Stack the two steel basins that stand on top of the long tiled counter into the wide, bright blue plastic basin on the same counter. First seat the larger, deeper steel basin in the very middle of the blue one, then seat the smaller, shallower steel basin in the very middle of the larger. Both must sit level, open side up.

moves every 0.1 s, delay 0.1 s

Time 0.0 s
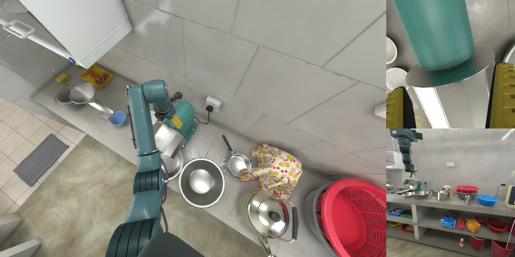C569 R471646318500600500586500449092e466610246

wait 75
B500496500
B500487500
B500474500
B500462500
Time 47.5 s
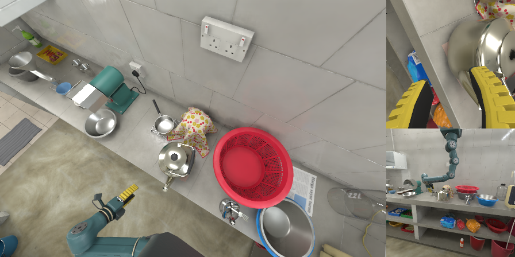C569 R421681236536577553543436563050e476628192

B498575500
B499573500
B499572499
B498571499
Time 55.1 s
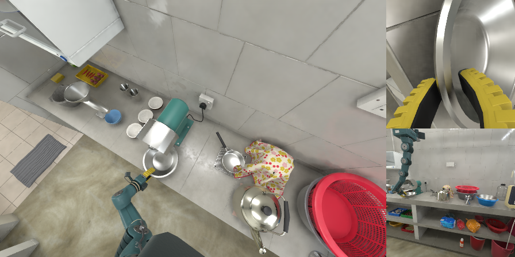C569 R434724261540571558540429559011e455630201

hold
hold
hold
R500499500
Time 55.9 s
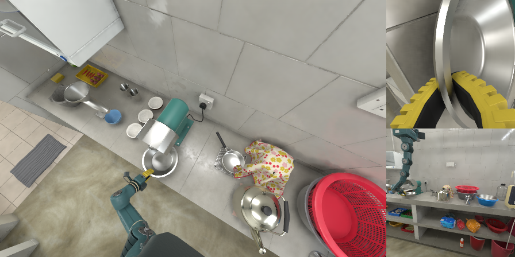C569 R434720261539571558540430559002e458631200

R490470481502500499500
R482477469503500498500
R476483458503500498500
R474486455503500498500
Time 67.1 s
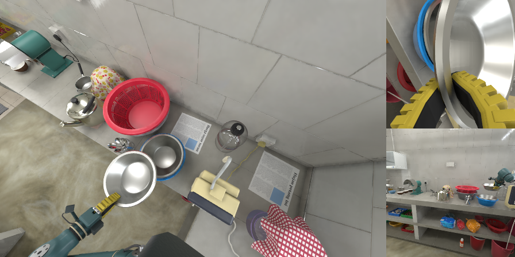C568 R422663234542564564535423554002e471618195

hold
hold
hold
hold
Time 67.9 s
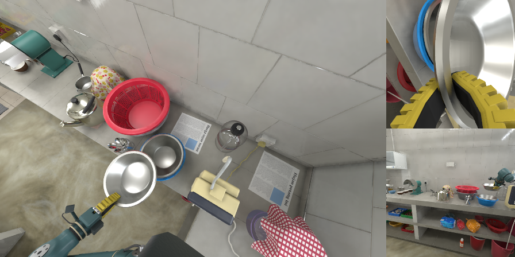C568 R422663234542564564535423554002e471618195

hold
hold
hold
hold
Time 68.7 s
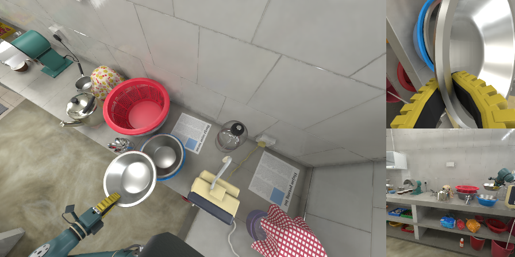C568 R422663234542564564535423554002e471618195

hold
R503501505499500501500
R507505511498500502500
R514512522496500503500
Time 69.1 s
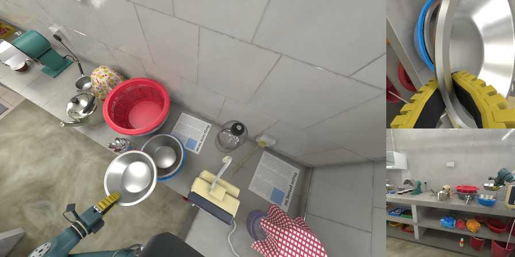C568 R423663236541566563536425555002e472618195

R519519530493500505500
R524524537492500506500
R525526539491499507500
R525525538492499507500
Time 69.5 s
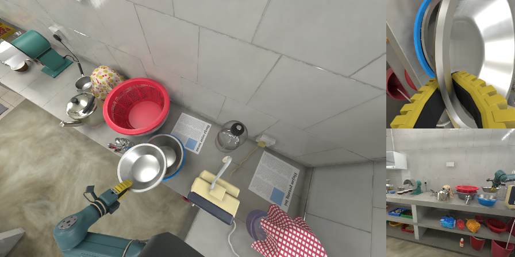C568 R431672249536576555542435563002e479619196

R522522534493499507500
R516516525495500505500
R510509516497500502500
R504504508
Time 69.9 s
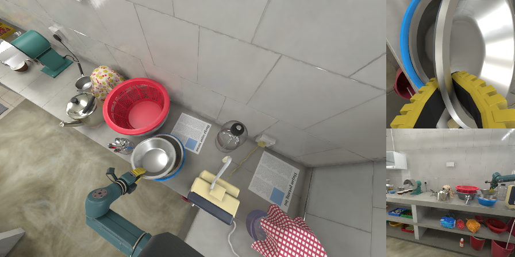C568 R439681262528584546547446570002e484619195

hold
R499499500501500500500
hold
R500499500
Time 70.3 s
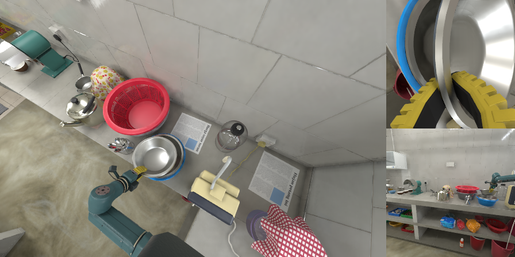C568 R440681263528584546547446570002e483620195

hold
hold
hold
hold
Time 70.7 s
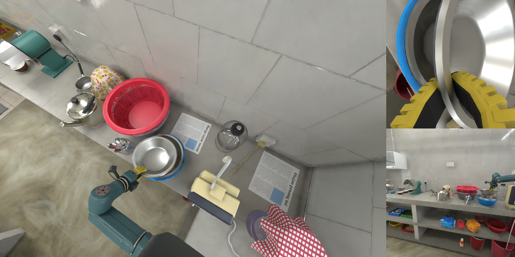C568 R440681263528584546547446570002e483620195

hold
hold
hold
hold
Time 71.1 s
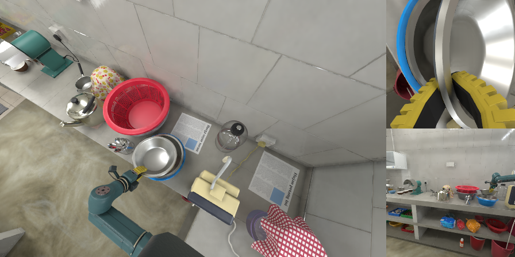C568 R440681263528584546547446570002e483620195

hold
hold
hold
hold
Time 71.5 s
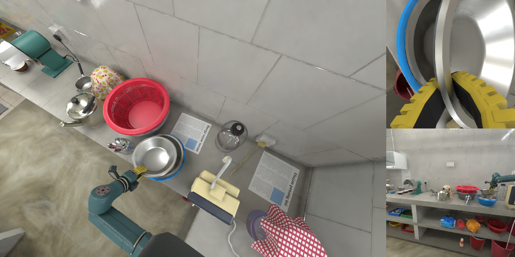C568 R440681263528584546547446570002e483620195

hold
hold
hold
hold
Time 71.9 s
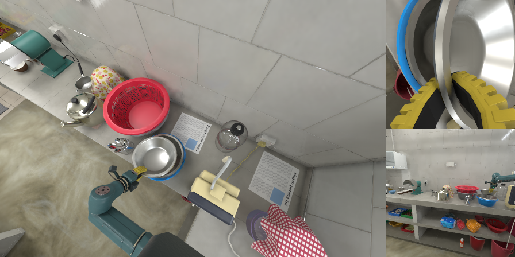C568 R440681263528584546547446570002e483620195

hold
hold
hold
hold
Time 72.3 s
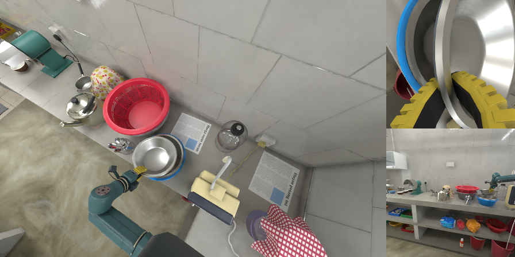C568 R440681263528584546547446570002e483620195

hold
hold
hold
hold
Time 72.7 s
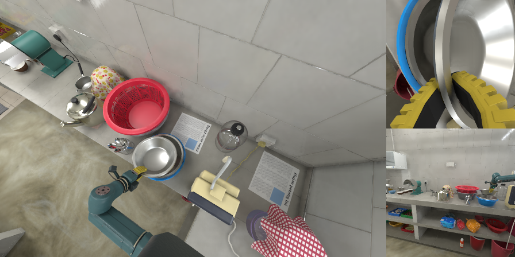C568 R440681263528584546547446570002e483620195

hold
hold
hold
hold
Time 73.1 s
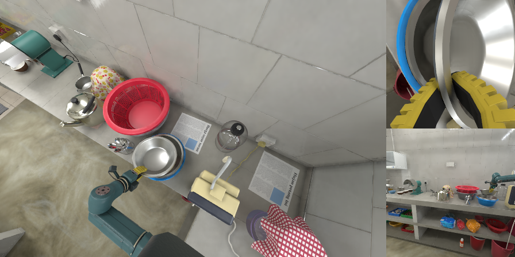C568 R440681263528584546547446570002e483620195

hold
hold
hold
hold
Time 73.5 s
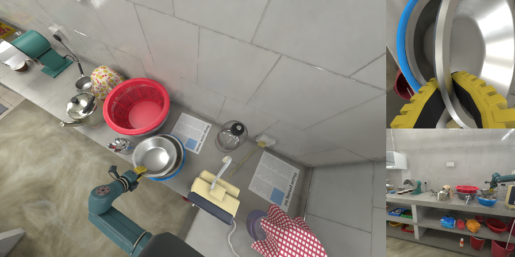C568 R440681263528584546547446570002e483620195

hold
hold
hold
hold
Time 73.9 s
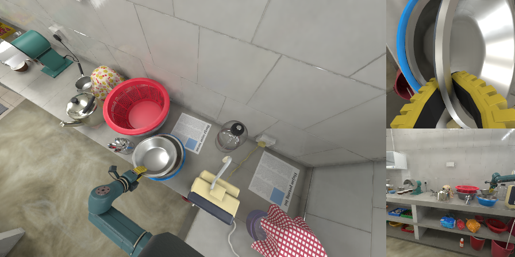C568 R440681263528584546547446570002e483620195

hold
hold
hold
hold
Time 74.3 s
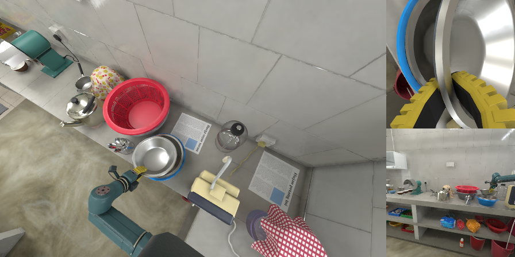C568 R440681263528584546547446570002e483620195

hold
hold
hold
hold
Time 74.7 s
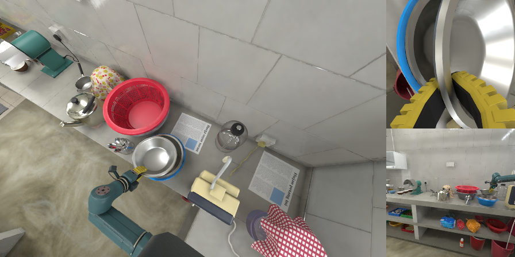C568 R440681263528584546547446570002e483620195

hold
hold
hold
hold
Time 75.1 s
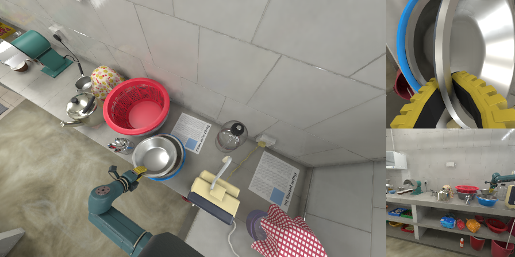C568 R440681263528584546547446570002e483620195

hold
hold
hold
hold
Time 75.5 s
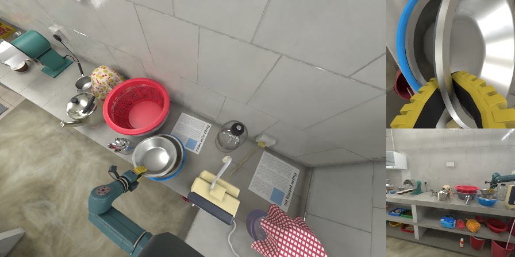C568 R440681263528584546547446570002e483620195

hold
hold
hold
hold
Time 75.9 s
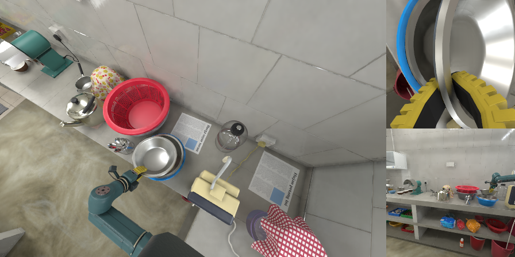C568 R440681263528584546547446570002e483620195

hold
hold
hold
hold
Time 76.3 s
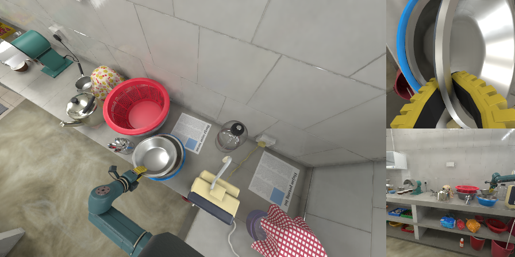C568 R440681263528584546547446570002e483620195

hold
hold
hold
hold
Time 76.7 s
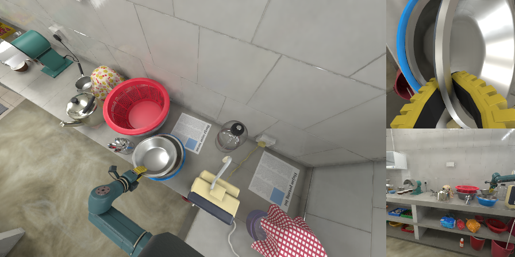C568 R440681263528584546547446570002e483620195

hold
hold
hold
hold
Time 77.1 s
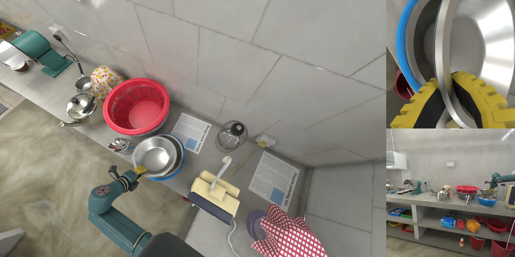C568 R440681263528584546547446570002e483620195

hold
hold
hold
hold
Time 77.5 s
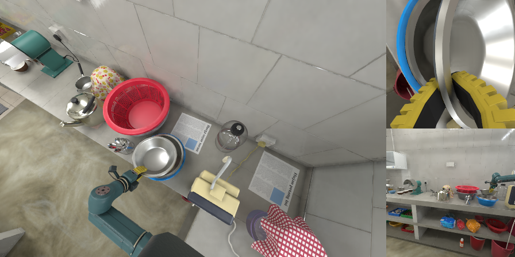C568 R440681263528584546547446570002e483620195

hold
hold
hold
hold
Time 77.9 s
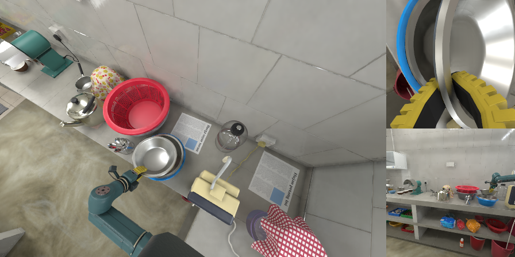C568 R440681263528584546547446570002e483620195

hold
hold
hold
hold
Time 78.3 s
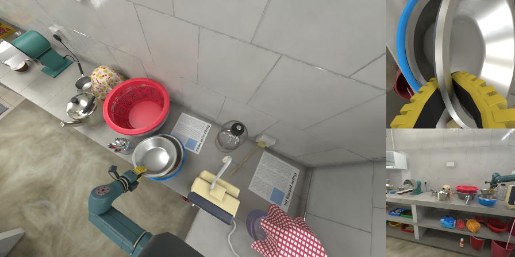C568 R440681263528584546547446570002e483620195

hold
hold
hold
hold
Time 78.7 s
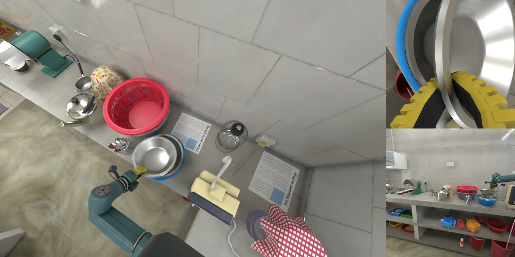C568 R440681263528584546547446570002e483620195

hold
hold
hold
hold
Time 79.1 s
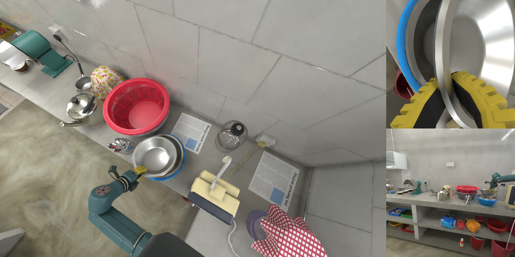C568 R440681263528584546547446570002e483620195

hold
hold
hold
hold
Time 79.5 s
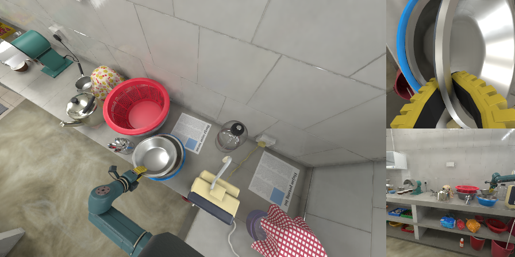C568 R440681263528584546547446570002e483620195

hold
hold
hold
hold
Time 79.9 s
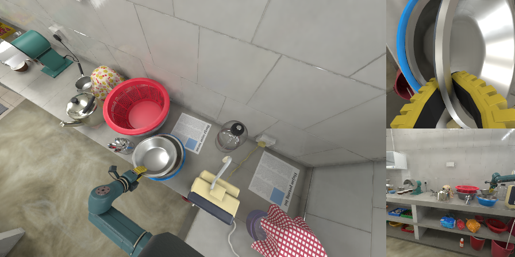C568 R440681263528584546547446570002e483620195

hold
hold
hold
hold
